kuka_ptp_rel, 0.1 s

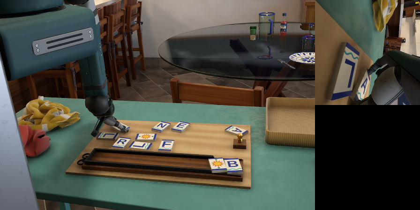R joints -38 99 77 -48 -55, 517 328 21, 64 -13 -76, 20 98 0, 45, tips 14 6 124, 15 87 125, 6 44 67. Torso joints 943. Base. Camera -256 -573 590, 68 62 -39, 65 -76 -7

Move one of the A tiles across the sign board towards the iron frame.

PTP_REL {A1 0.09, A2 -0.60, A3 0.83, A4 -0.24, A5 -0.05}
GRIP(30.1)
SET_thumb({thumb_x 0.7, thumb_y 0.9, thumb_z -0.3})
